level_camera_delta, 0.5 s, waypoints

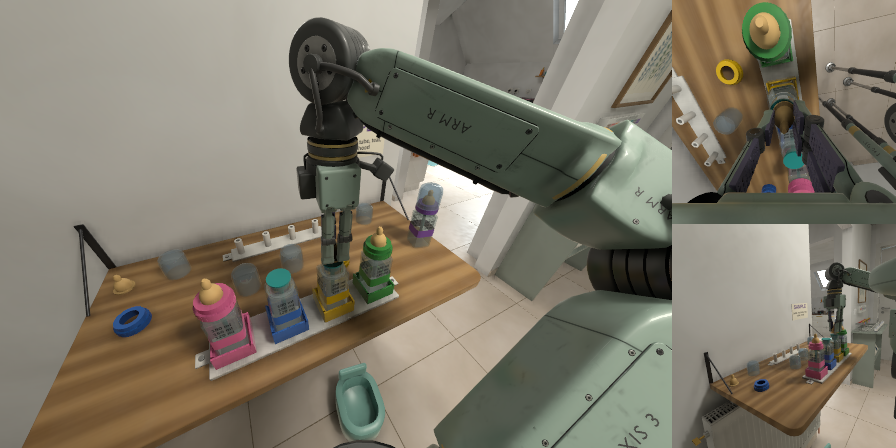R -5 243 286, -1 100 -1, 24 0 -97, 23. Base. Camera 407, 0 57 82, 100 0 0

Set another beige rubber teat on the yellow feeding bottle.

R499508500501500499517 B500500500
